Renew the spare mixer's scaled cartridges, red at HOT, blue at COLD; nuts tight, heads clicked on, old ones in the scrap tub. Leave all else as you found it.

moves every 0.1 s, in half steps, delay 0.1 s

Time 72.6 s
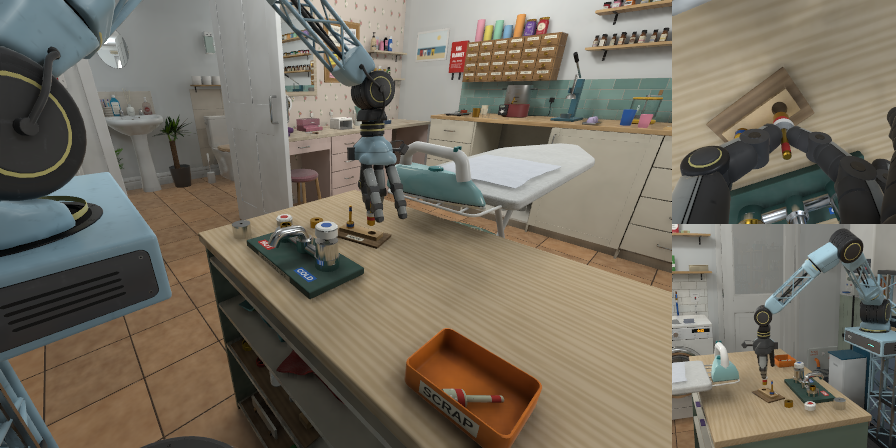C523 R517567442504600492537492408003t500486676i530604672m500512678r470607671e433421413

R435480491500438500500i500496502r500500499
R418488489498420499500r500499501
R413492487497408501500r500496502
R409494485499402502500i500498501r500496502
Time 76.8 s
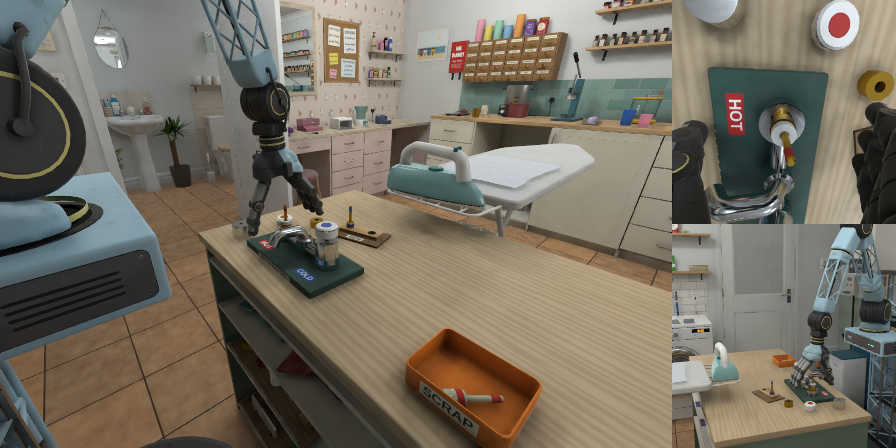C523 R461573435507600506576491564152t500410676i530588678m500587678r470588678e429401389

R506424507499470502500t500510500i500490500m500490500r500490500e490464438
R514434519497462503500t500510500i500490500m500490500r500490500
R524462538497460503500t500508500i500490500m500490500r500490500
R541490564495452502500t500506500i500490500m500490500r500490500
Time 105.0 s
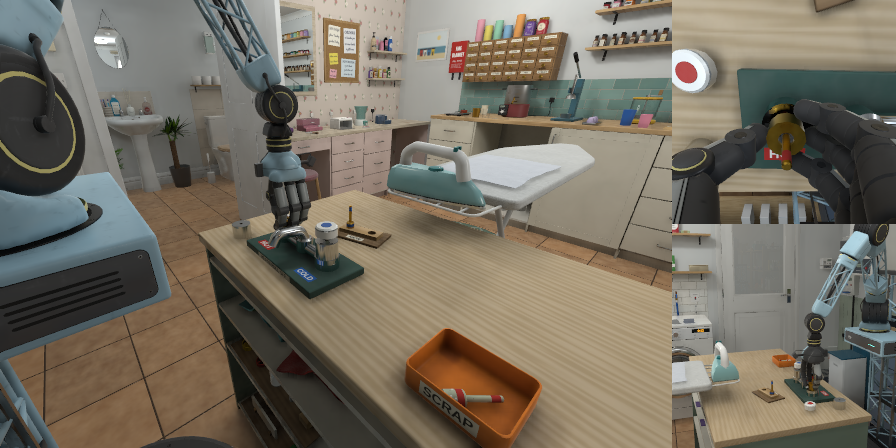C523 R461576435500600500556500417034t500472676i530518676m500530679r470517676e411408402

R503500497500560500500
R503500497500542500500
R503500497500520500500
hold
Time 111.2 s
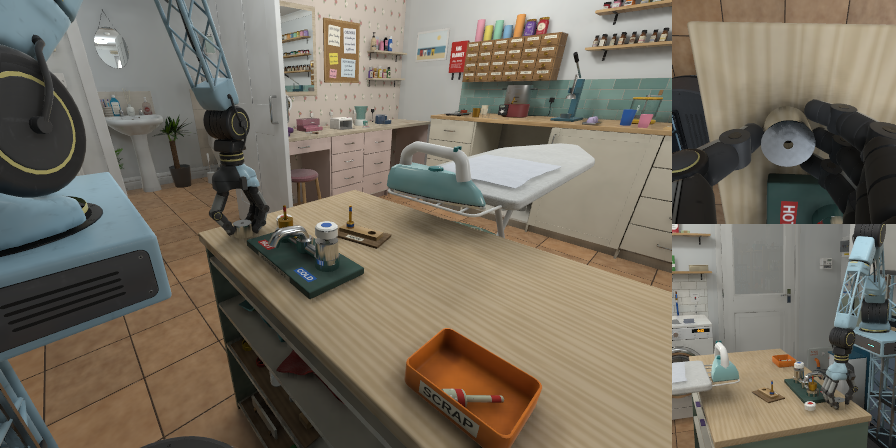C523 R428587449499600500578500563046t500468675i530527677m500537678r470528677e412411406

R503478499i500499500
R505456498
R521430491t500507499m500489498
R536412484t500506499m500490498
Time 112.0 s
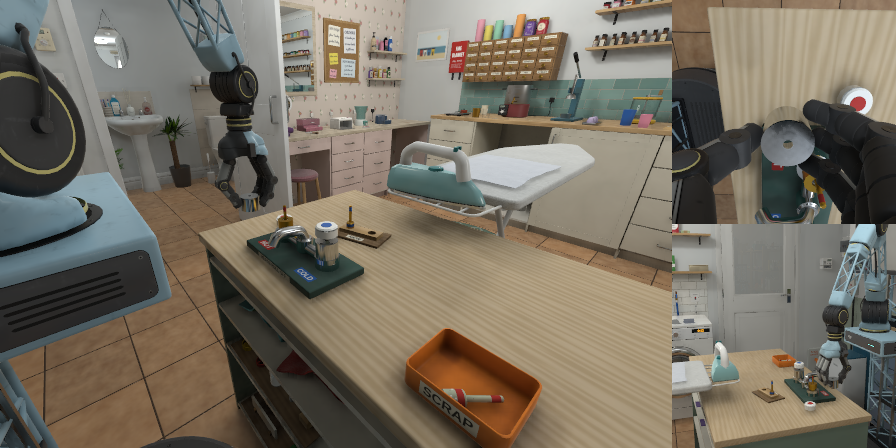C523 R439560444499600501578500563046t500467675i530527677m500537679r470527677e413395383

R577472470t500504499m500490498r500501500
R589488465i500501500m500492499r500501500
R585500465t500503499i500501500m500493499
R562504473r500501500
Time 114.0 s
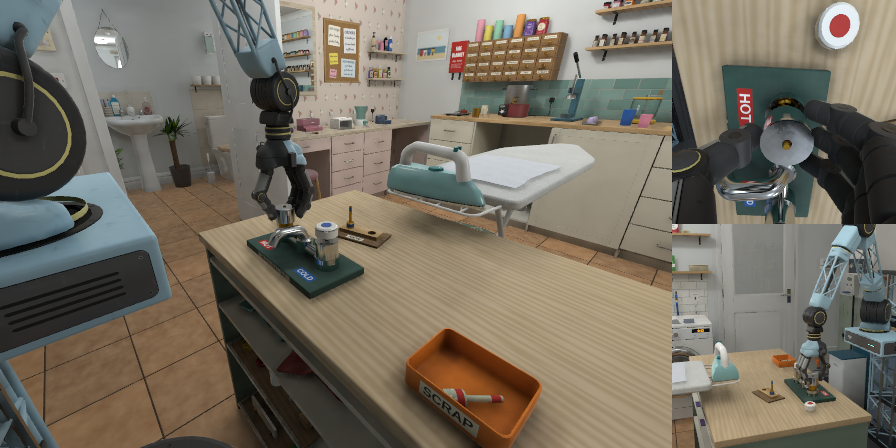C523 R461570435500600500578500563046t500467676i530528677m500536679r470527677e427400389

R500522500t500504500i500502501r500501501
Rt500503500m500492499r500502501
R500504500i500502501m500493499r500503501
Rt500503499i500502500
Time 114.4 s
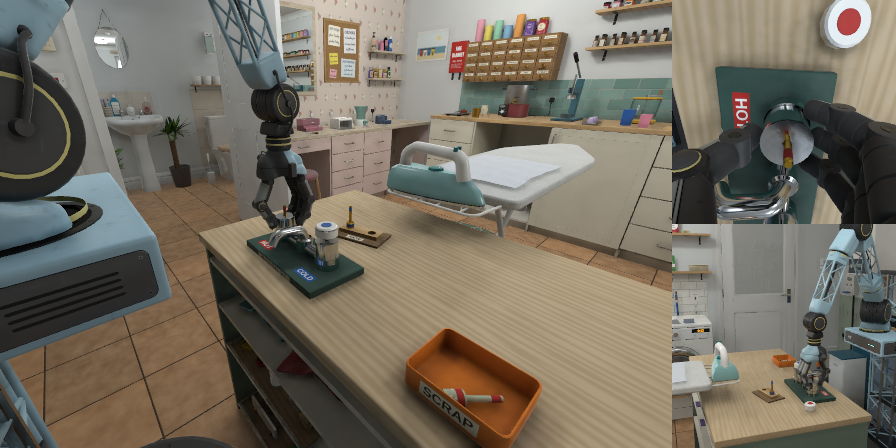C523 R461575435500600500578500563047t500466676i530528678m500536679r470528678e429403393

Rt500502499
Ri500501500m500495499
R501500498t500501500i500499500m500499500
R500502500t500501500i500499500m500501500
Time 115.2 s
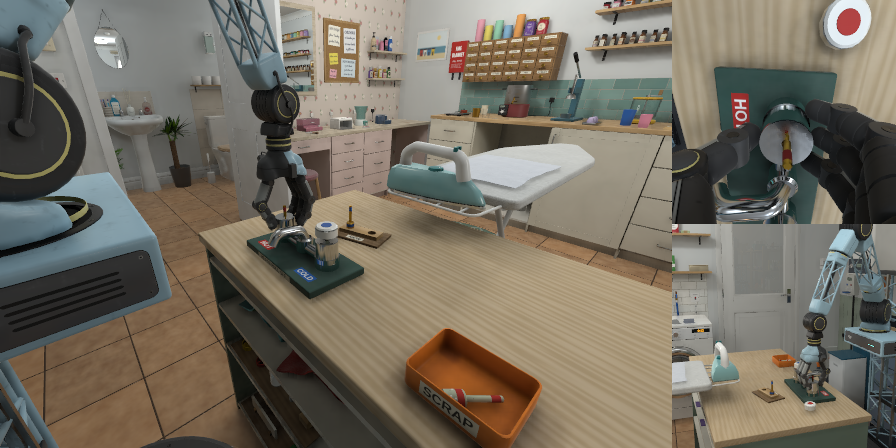C523 R461574435500600500578500563050t500464676i530530678m500538679r470530678e429402392

R500436500t500494500i500509500m500506500r500508500
R499426502t500491499i500511500m500508499r500511500
R497438507t500490499i500512500m500509499r500512500
R495458517t500489500i500512500m500510499r500512500
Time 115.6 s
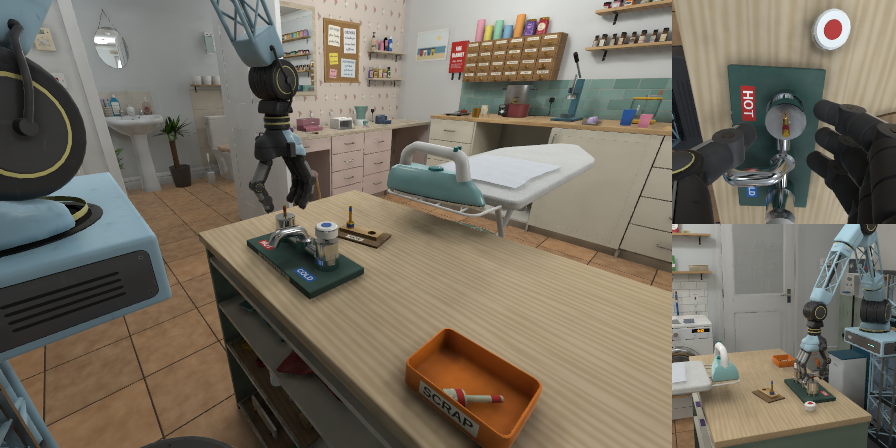C523 R461561435500600501578500563063t500458676i530539678m500544679r470539678e425397384

R491486538t500489500i500512500m500511500r500512500
R486506557t500490500i500510500r500510500e485518537
R483526571m500504500
R480542576
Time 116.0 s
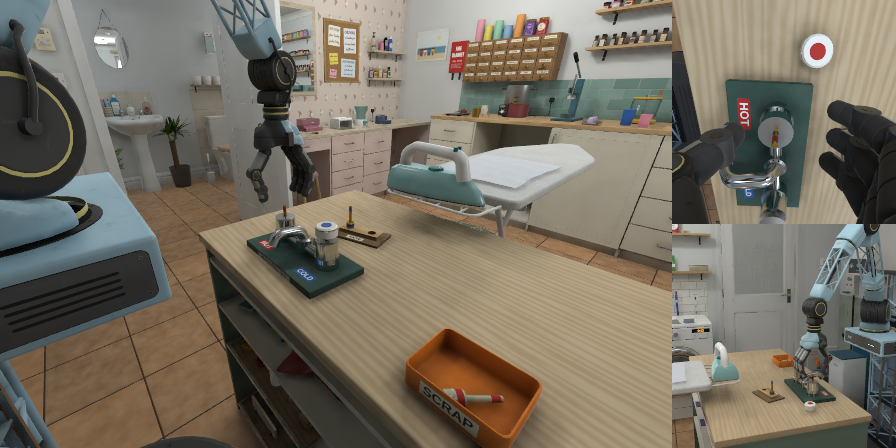C523 R459560446500600500578500563087t500445676i530553678m500556678r470553678e421399388

R480554576m500499500
R480560576m500498500
R483552564
R488538545
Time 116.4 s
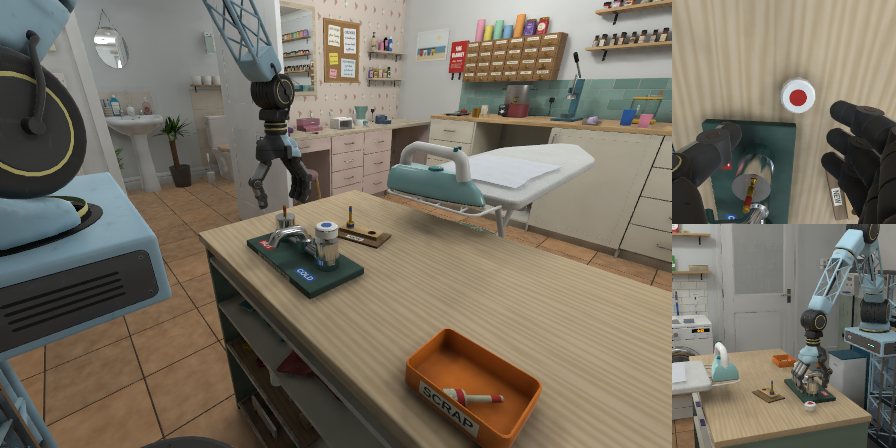C523 R455572462500600499578501563087t500444676i530554678m500555678r470554678e420409403

R494518521
hold
hold
hold
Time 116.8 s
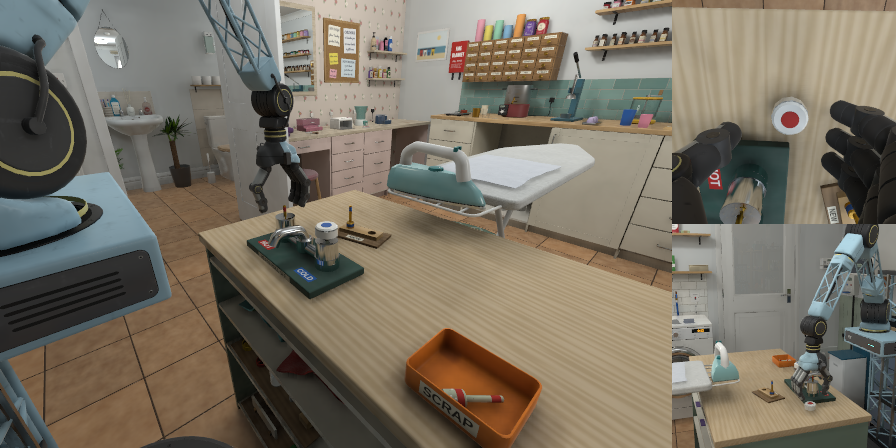C523 R454574464500600500578500563087t500444676i530554678m500554678r470554678e420412405

R505518504t500502500i500498500m500499500r500498500
R509538506t500505500i500495500m500495500r500495500
R507552505t500509500i500491500m500492500r500491500
R503552503t500511500i500489500m500489500r500489500
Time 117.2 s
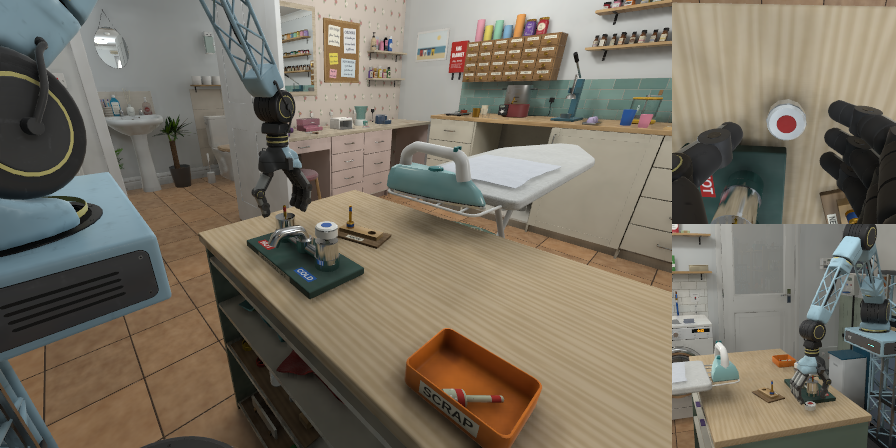C523 R455581465500600500578500563079t500448676i530549678m500550678r470549678e423416410

R500544500t500512500i500489500m500489500r500488500
R501534498t500512500i500489500m500488500r500489500
R501518498t500512500i500489500m500488500r500489500
Rt500501500i500499500m500499500r500499500
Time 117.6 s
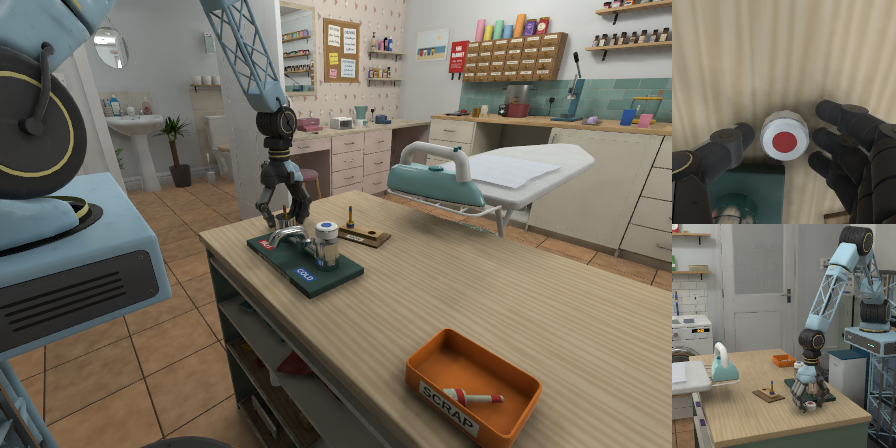C523 R455588465500600500578500563055t500460676i530538678m500538678r470537678e425420413

Rt500505499i500497499m500497499r500497499
Rt500510498i500495499m500495499r500495499
Rt500513497i500492499m500492499r500492499
Rm500493499
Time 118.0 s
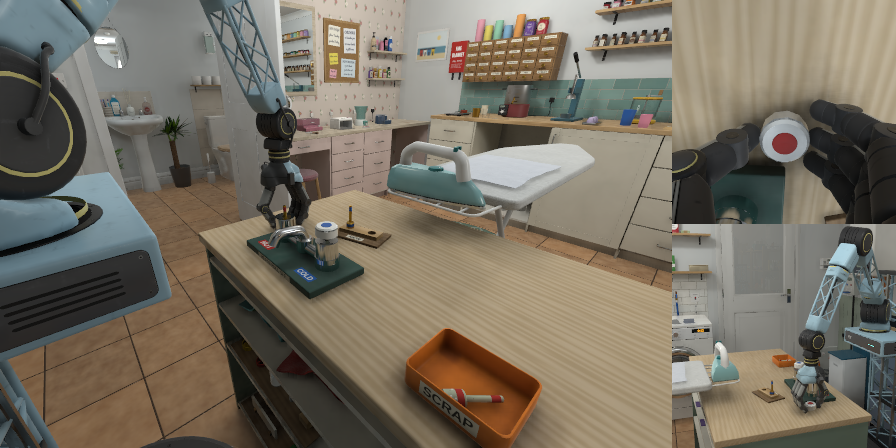C523 R455588465500600500578500563045t500467675i530531677m500535678r470531677e425420414

R500496500t500509498i500495499m500490498r500495499
R501478498m500488498
R500456494i500497500
R504428478t500508498r500498500
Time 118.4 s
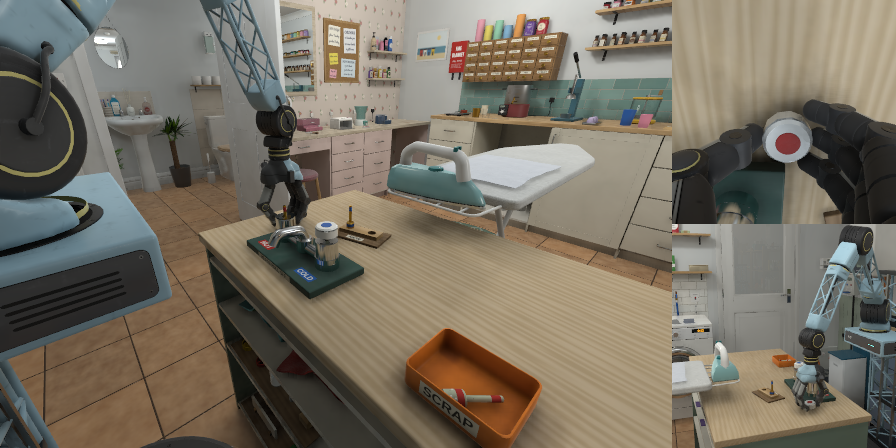C523 R455584465500600500578500563044t500468675i530526677m500536679r470526676e424417411

R509412461m500487497
R512404449
R513408441t500508499
R515426441t500507499m500489498r500500501
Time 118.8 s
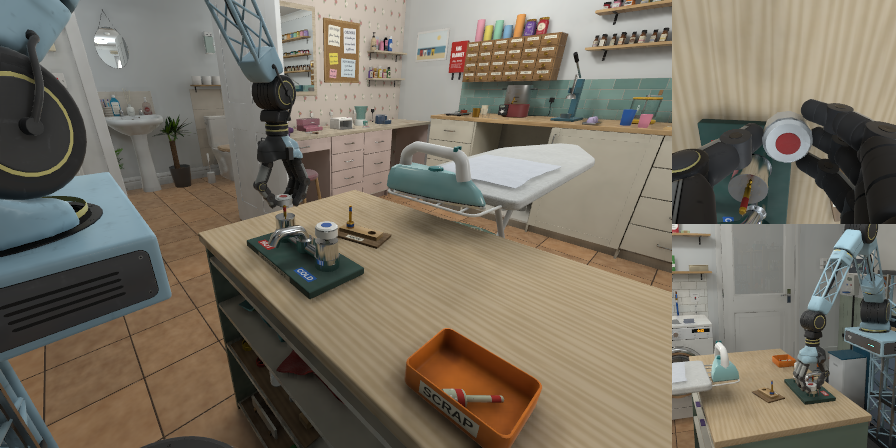C523 R457567457500600501578500563044t500468675i530525677m500536679r470525676e422407399

R514446443t500506499i500501500m500490498r500501501e489460442
R513468441498500499500t500505499
R514484439t500503499i500502500m500491498r500502500
R514498437t500502500i500502501m500492499
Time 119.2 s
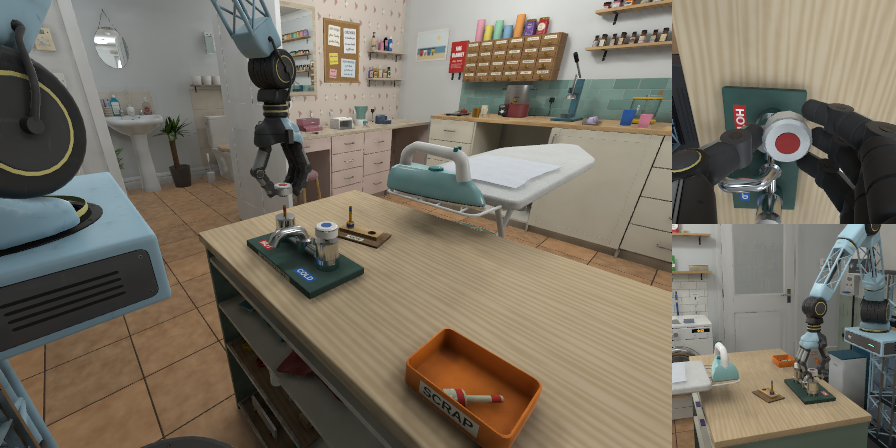C523 R459557444500600501578499563044t500468675i530526677m500536679r470525677e420397385

R513504445t500502500i500502501r500502501
R507504466t500503499m500491498r500501500
Rt500504499
Rm500493499
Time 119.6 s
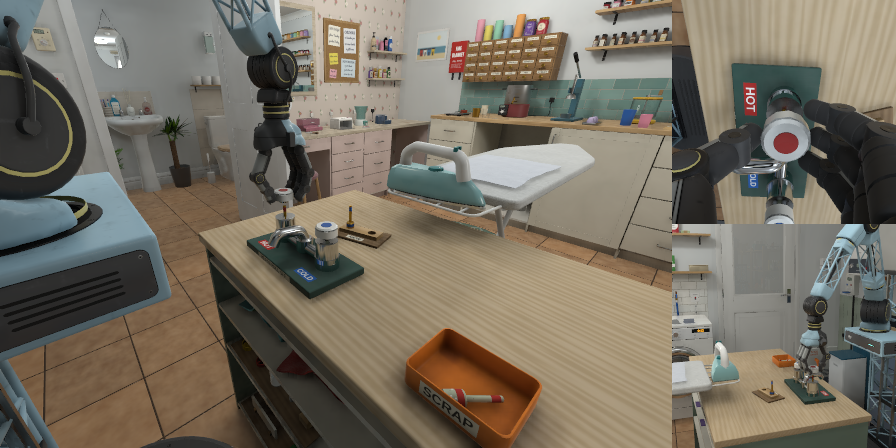C523 R462558435500600500578500563045t500466676i530528678m500535679r470527677e422394380

Rt500505499m500492499
Rt500506498i500500499m500492498
Rt500506499
R500500500i500499500
R501508498t500507499i500499500m500491498r500499500
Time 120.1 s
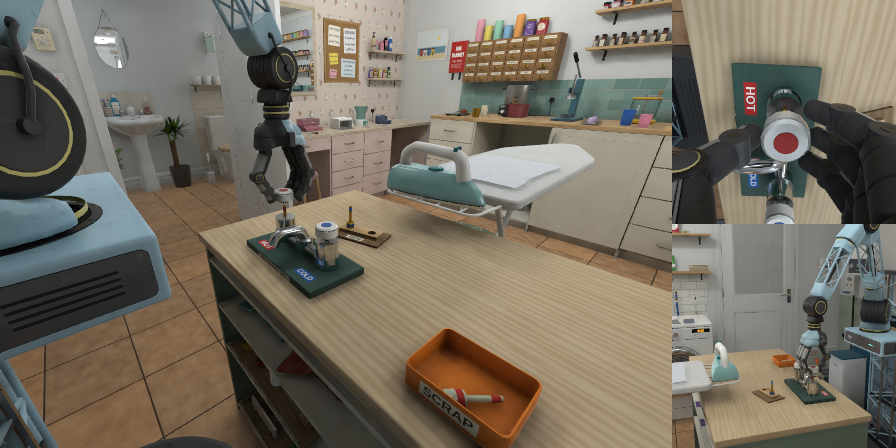C523 R462558435500600500578500563045t500467676i530527677m500535679r470527677e422395380

R501518498t500508498m500490498
R501522498t500507498m500491498
R502522501t500506498m500492498
R500524500t500505499
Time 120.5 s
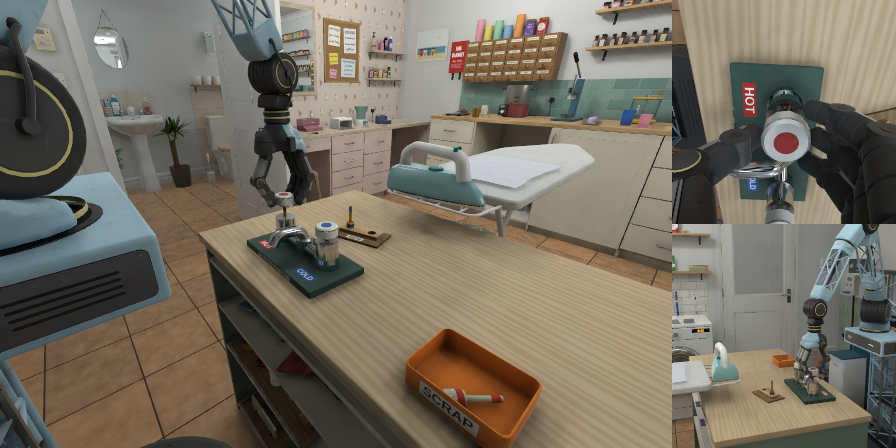C523 R462561434500600500578500563044t500467676i530527677m500535679r470527677e423396382

R500524500t500504499i500501500r500501500
R500516500
Rm500491498
Rt500505499i500499500
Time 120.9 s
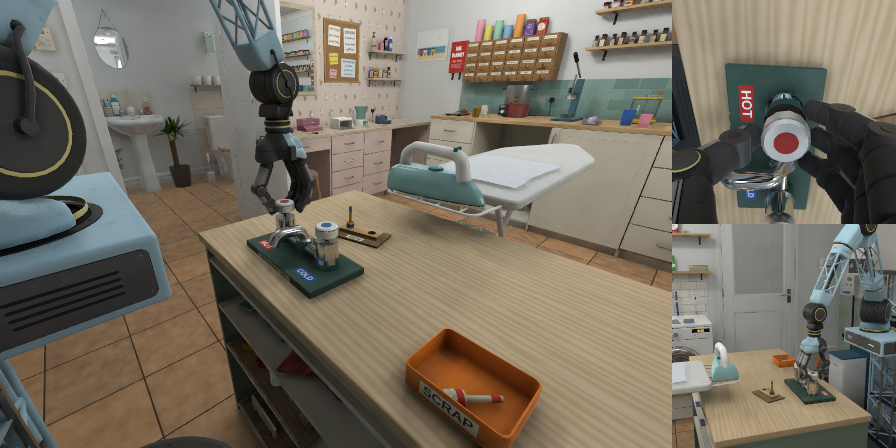C523 R462566435500600500578500563045t500467676i530528677m500535678r470527677e425398386

Rt500507499m500490498r500499500
Rt500511497i500497499m500488497r500497499
R501502498t500523493i500491498m500482496r500491498
R499504497t500535485i500485495m500475492r500484495
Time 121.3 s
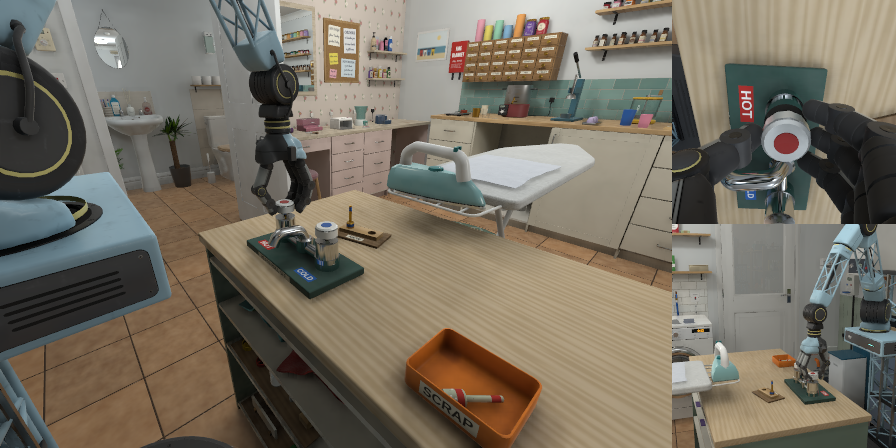C523 R462566434500600500578500563043t500468676i530524676m500535678r470524676e425398386

Rt500535485i500486496m500473492
R500502500t500532486i500490497m500469491r500490497
R502502501t500528489i500493498r500498500
R502504501t500525491i500495499m500471493r500501502
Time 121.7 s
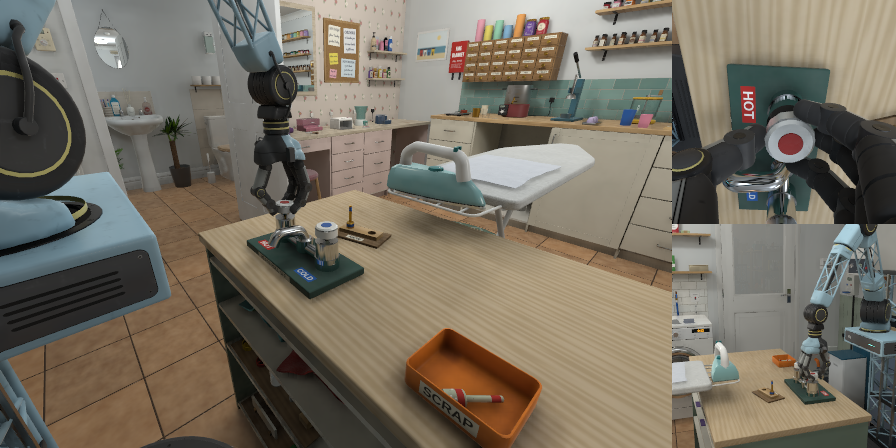C523 R461566434500600500578500563042t500472674i530517675m500537679r470513673e424398386

R502508501t500522492i500496499m500474494r500503502
R502514501t500521493i500497499r500503501
R502518501t500519494i500498499m500476494
R503522499i500499500m500479496
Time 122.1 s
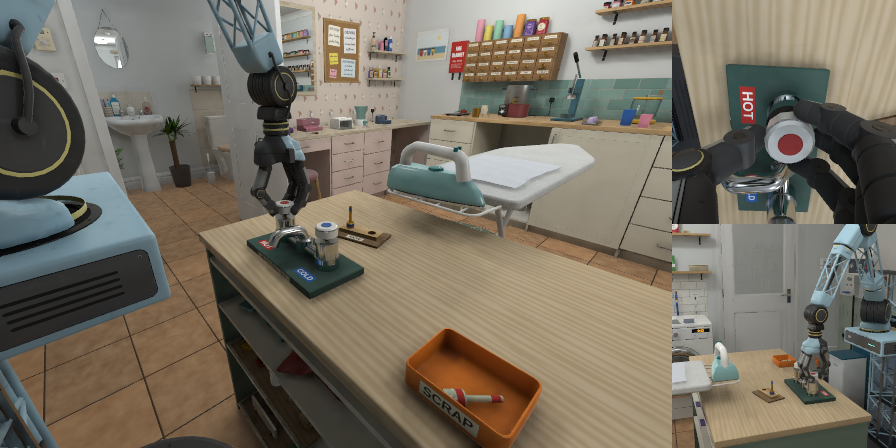C523 R461566434501600501578499563042t500472675i530517675m500537679r470515675e425398386

R503526499m500480496
R503528499
hold
hold
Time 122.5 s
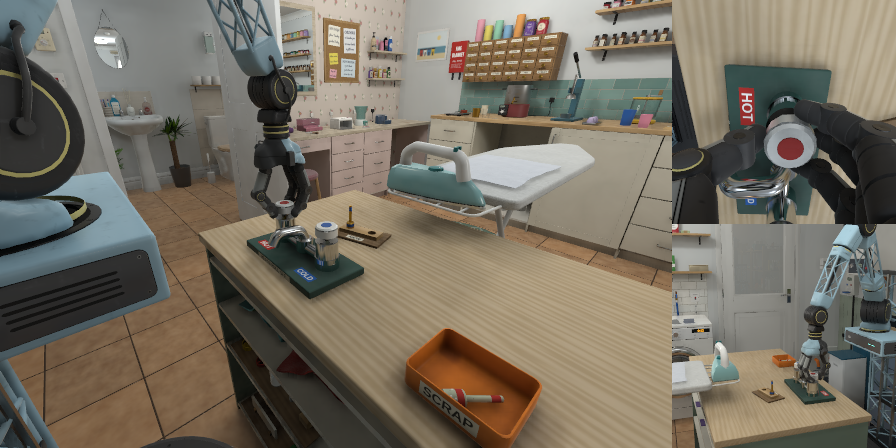C523 R461569434500600500578500563037t500474674i530519675m500534678r470516675e426400388

R504500501t500516494m500484497r500501500
R504492501t500515495i500499500
R504486501t500514496r500502501
R504482501i500499500
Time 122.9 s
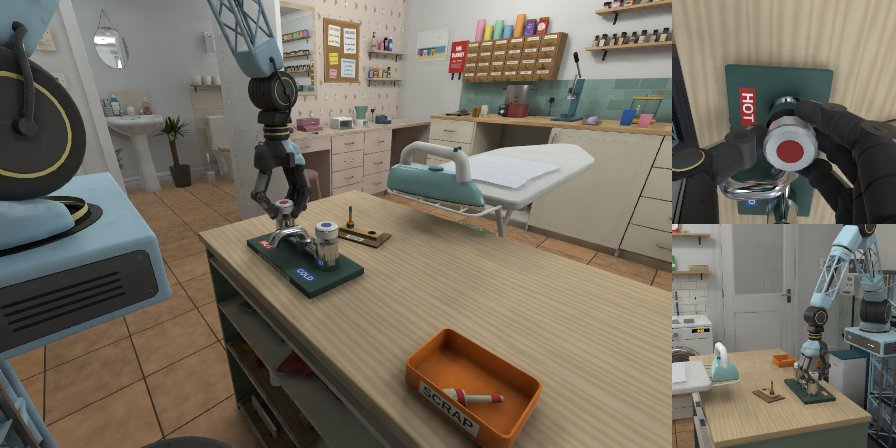C523 R461569434500600500578500563037t500473674i530519676m500534679r470517675e426399388

R504486501t500513496i500500499m500485497
Rt500512496i500501500m500487497r500502500
Rt500511497m500489498r500503501
Rt500510497i500502501
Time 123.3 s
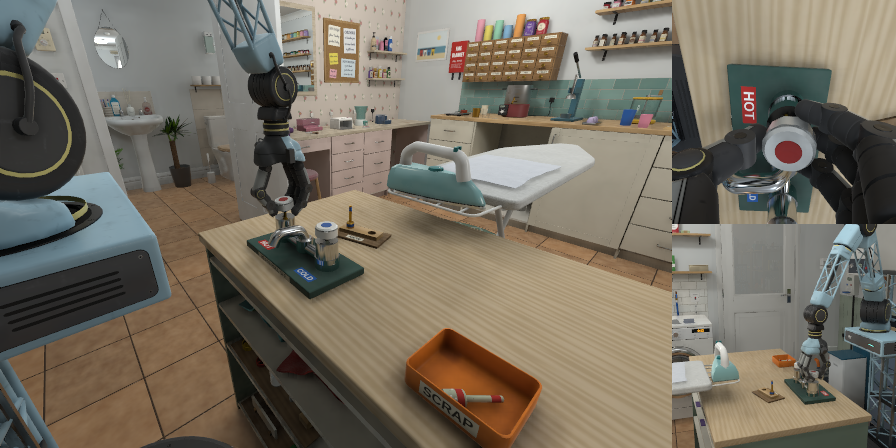C523 R461567434500600500578500563036t500473675i530519676m500532679r470519676e425398386

Rt500508498i500502501m500491498r500503501
R506498502t500505498i500504501m500492498r500503500
Rt500504499i500504501m500493499r500504501
R505498504t500503499i500504501m500494499
R505498504t500503499m500496499r500503501
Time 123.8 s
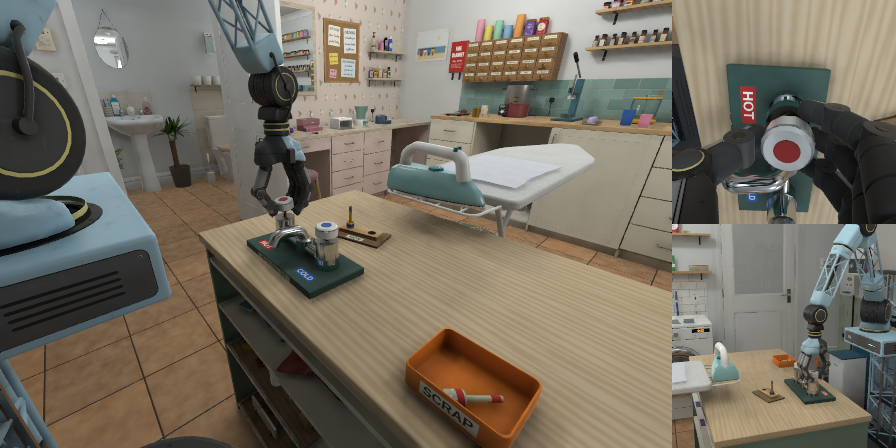C523 R461567434500600500578500563037t500471675i530523677m500532679r470523677e425398387

Rt500503499
R504498501t500503499i500502500
R504494501r500501500
R504490501t500503499r500501500
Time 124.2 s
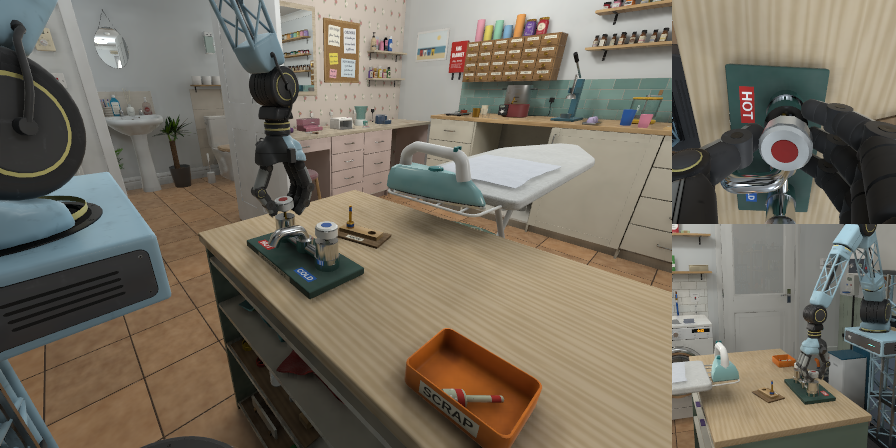C523 R461566434500600500578500563038t500469675i530526677m500531679r470525678e425399387

R504486501
R502484501
R502490501t500503500m500498500
hold
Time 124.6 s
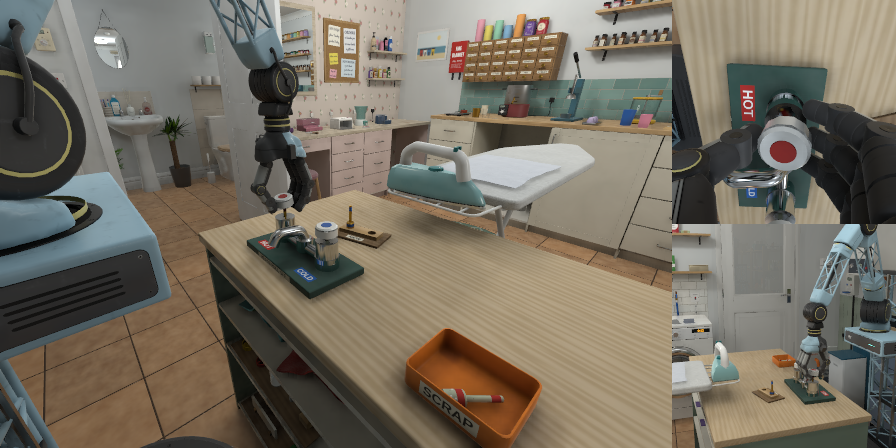C523 R461564434500600500578500563038t500468676i530526677m500530678r470526678e424397385

hold
R502498501
hold
R502500501496500505500r500501500
R504500501492500510500
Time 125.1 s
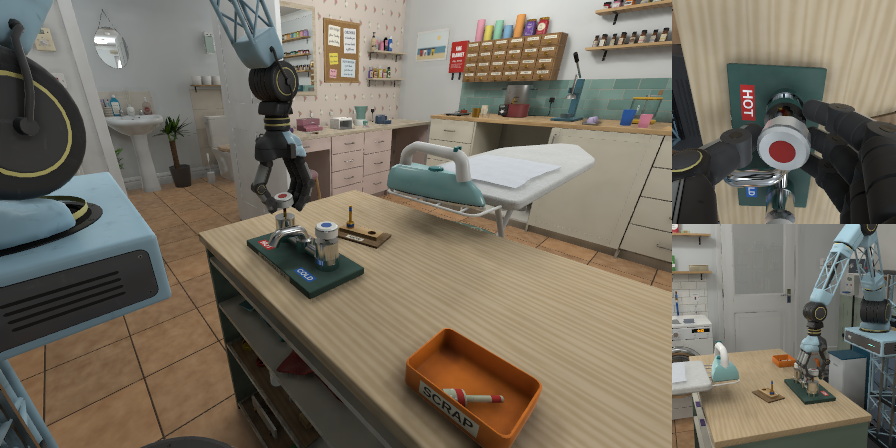C523 R462564434500600500578500563038t500468676i530526677m500530679r470526678e425398385

R503504503491500512500
R503506503492500510500
R504508501495500507500
R502508501
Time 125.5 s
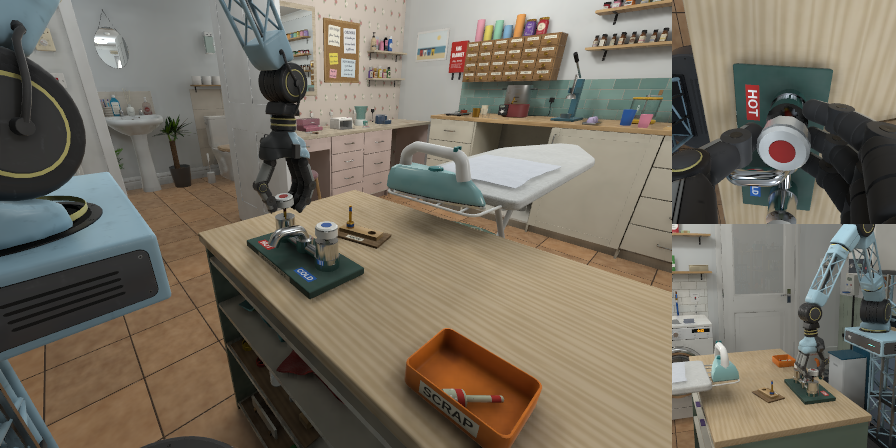C523 R462565435493600494577509563038t500468676i530526677m500529679r470527678e427400388

R500506500
hold
hold
R502500501
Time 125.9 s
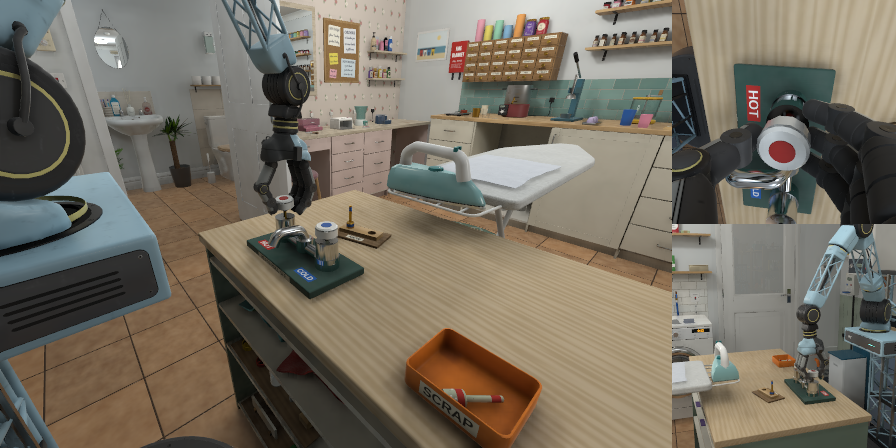C523 R462566435492599494577510563038t500468676i530526677m500529679r470527678e429400389

hold
R500504500501500496500
R500506500505500493500
R500508500507500492500
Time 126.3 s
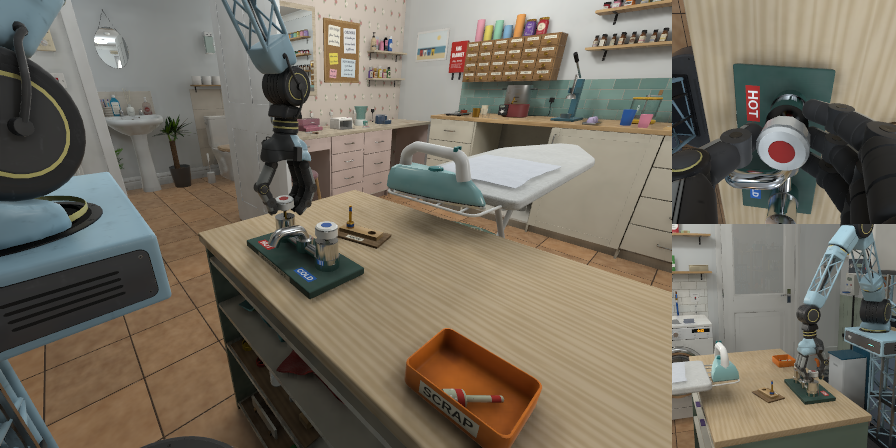C523 R462566435493600494577510563038t500468676i530526677m500529679r470527678e428400389

R501510498507500494500
R501508498504500495500
hold
hold
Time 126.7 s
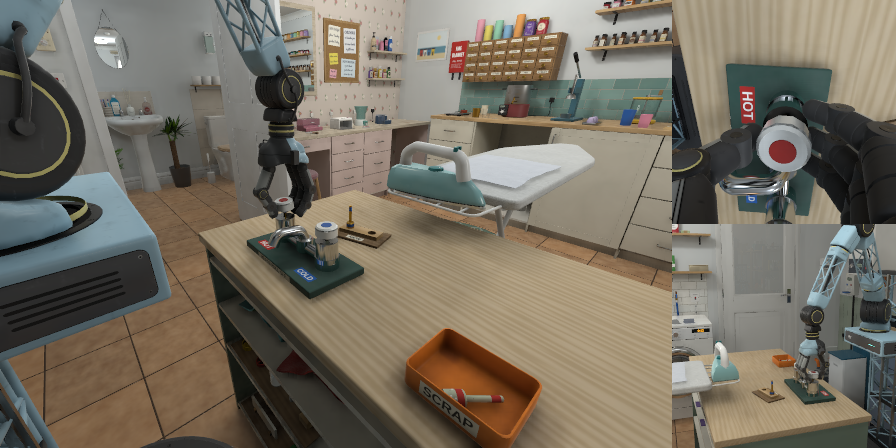C523 R462568435497600498578503563037t500468676i530526677m500528678r470527678e427400388

hold
Rt500502500
Rt500499500
Ri500501500m500501500r500501500
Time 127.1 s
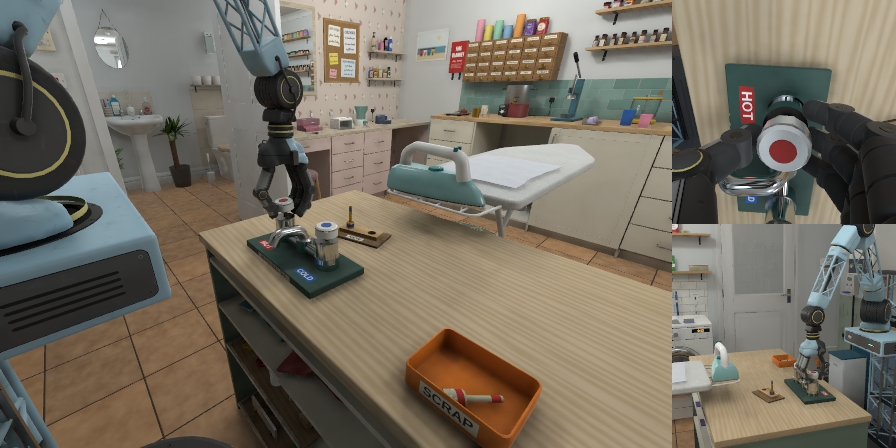C523 R462568434498600498578503563037t500468676i530526677m500528678r470527678e427400388

Rt500499500
Rt500499500i500502500m500502500r500502500
Rt500499500i500502500m500502500r500502500
Rt500495500i500506500m500506500r500506500
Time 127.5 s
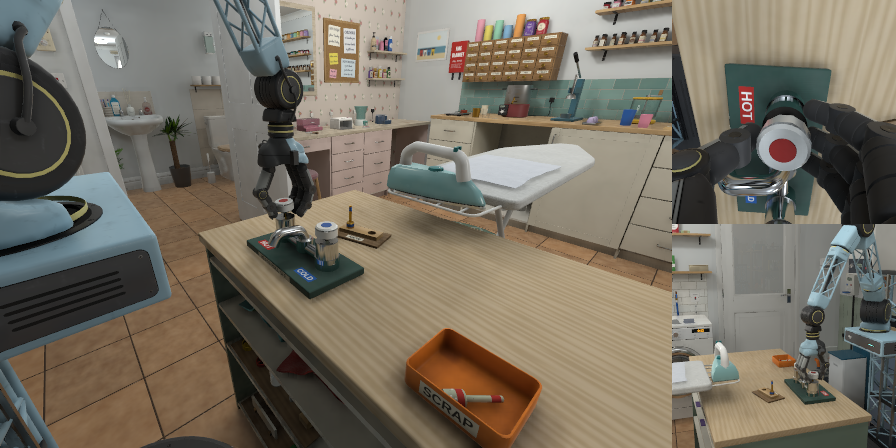C523 R462568435498600498578503563040t500466676i530528677m500530678r470528678e427400388

Rt500492499i500509500m500508499r500509500
Rt500491499i500511500m500510499r500510500
Rt500494500m500506500
Rt500497500r500504500
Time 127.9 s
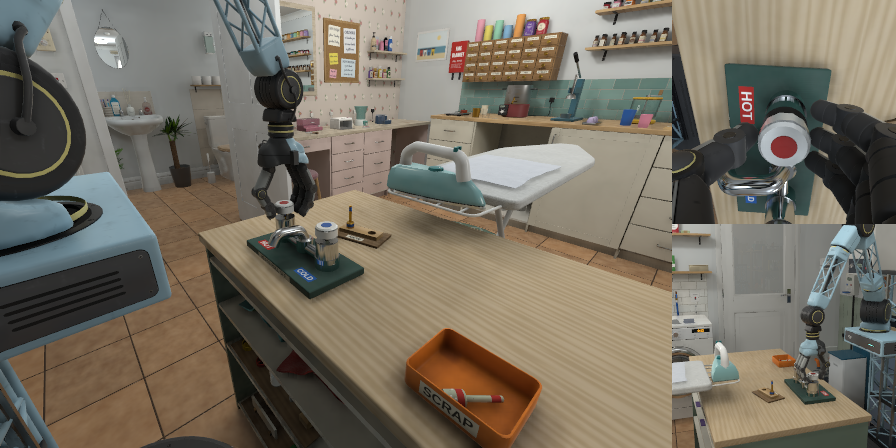C523 R462568435498600498578503563057t500459676i530538678m500539678r470538678e427400388

hold
Ri500501501
hold
R499496502501500498500
R501492503503500497500
R501484503504500495500
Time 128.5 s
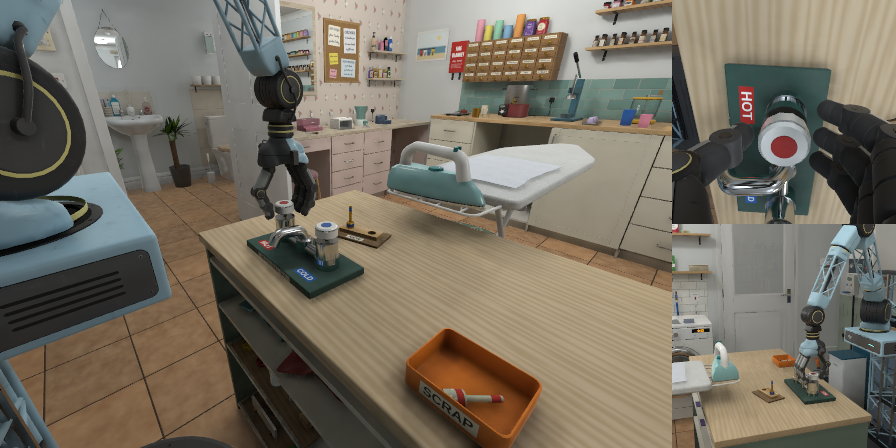C523 R462567435498600498578502563060t500457676i530541678m500541678r470540678e426399388

R502472501
R500464500
R501464498
R500470500
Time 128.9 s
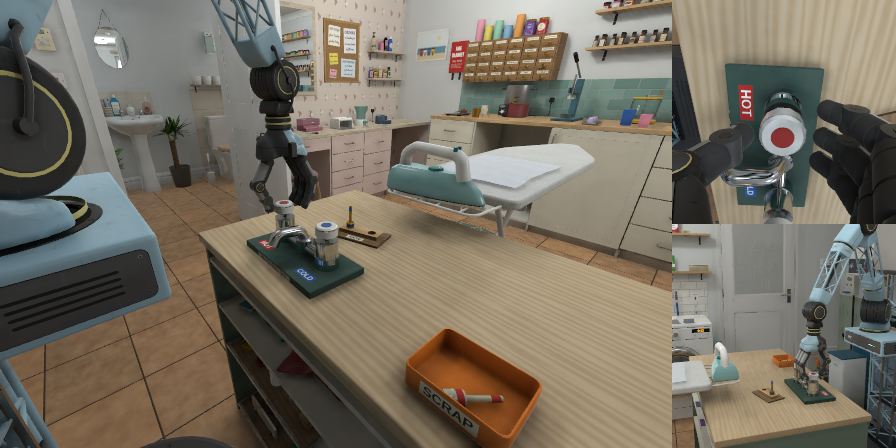C523 R462562435500600500578500563060t500457676i530541678m500541678r470540678e423396382

R500476500
R500486500
R500494500
hold
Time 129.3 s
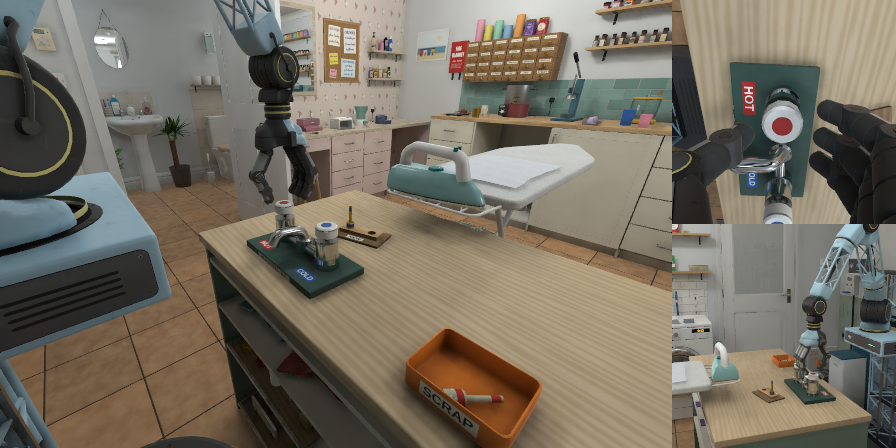C523 R462557435500600500578500563060t500457676i530541678m500541678r470540678e422394380

R500500500
hold
Rt500504500i500496500m500496500r500497500
Rt500507500i500492500m500493500r500493500
Rt500510500i500490500m500490500r500490500
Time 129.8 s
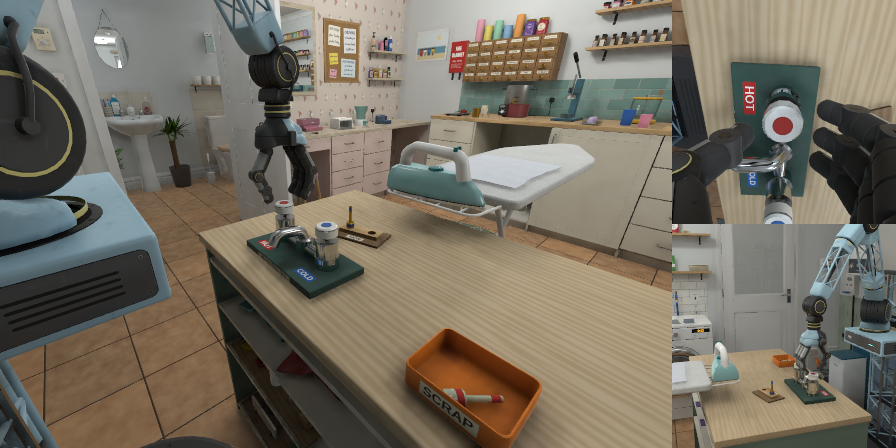C523 R462557435500600500578500563057t500458676i530539678m500539678r470539678e422394380

Rt500512500i500489500m500489500r500489500
Rt500512500i500489500m500488500r500489501
Rt500512500i500488500m500488500r500489501
Rt500505500i500497500m500497500r500497500
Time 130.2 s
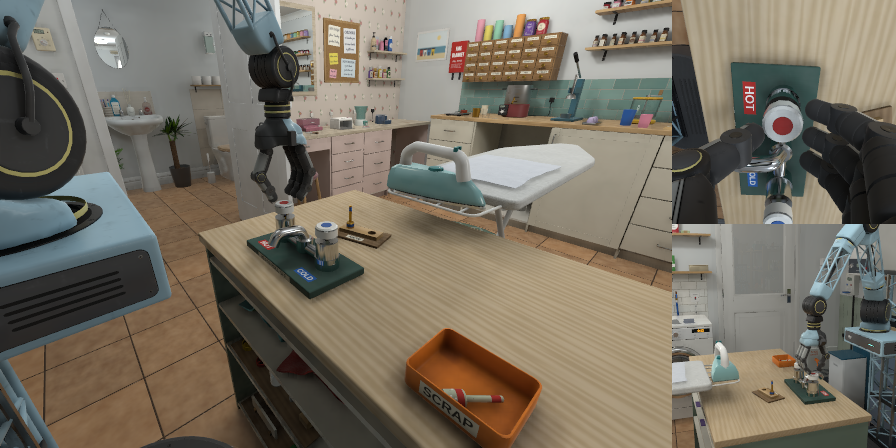C523 R462557435500600500578500563031t500471676i530526679m500526678r470526678e422394380

Rt500508497i500495498m500496498r500496498
Rt500502500i500498500m500498500r500497500
Rt500504500i500495500m500495500r500495500
hold
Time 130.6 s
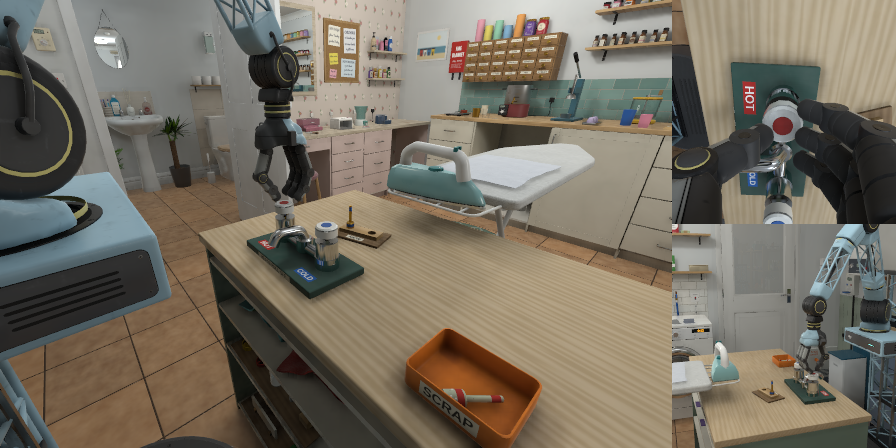C523 R462557435500600500578500563020t500478675i530521678m500521677r470521678e422394380

Rt500504499i500497499m500498499r500497499
Rt500514494i500492497m500493497r500492497
Rt500501500i500499500m500499500r500499500
Rt500504499i500498500m500498500r500498500
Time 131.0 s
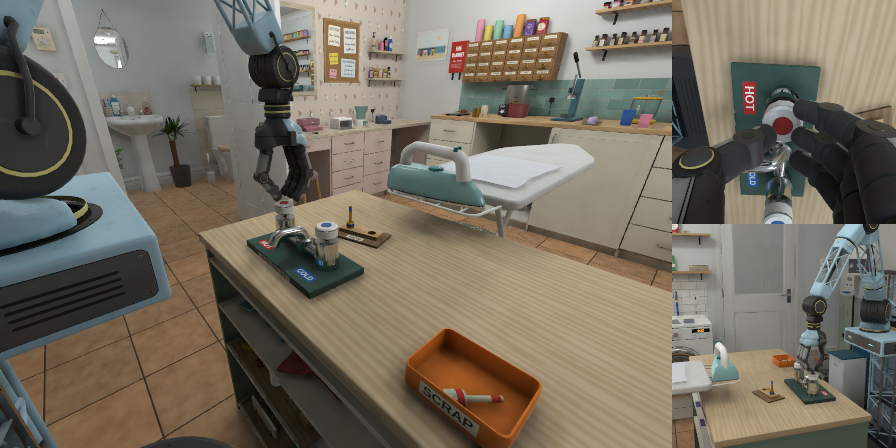C523 R462557435500600500578500563006t500485673i530514676m500515676r470514676e422394380

Rt500495503i500503502m500503502r500503502
R500502500i500502501m500501501r500502501
R500504500m500501501
R500504500t500498501
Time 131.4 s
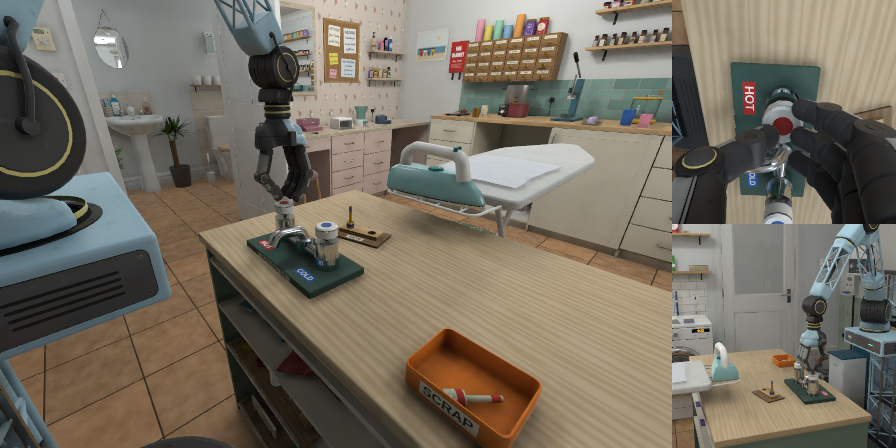C523 R462558435500600500578500563011t500482675i530516678m500517678r470516678e423395380

hold
hold
R500504500t500501500i500498500m500498500r500498500
R500508500t500505500i500495500m500495500r500495500
R500512500m500495500
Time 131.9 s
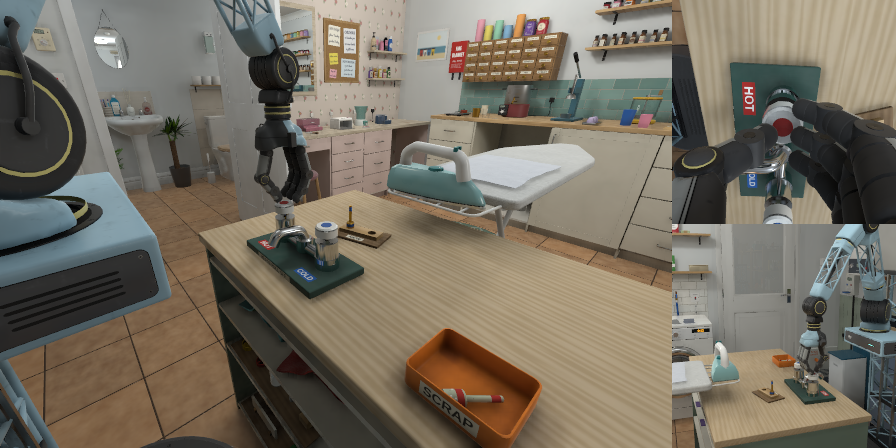C523 R462559435500600500578500563011t500482676i530516678m500516678r470516678e423395381

R500512500t500505500i500495500m500494500r500495500
R500518500t500505500i500495500m500494500r500495500
R500524500i500495500m500494500r500495500
R500530500t500505500
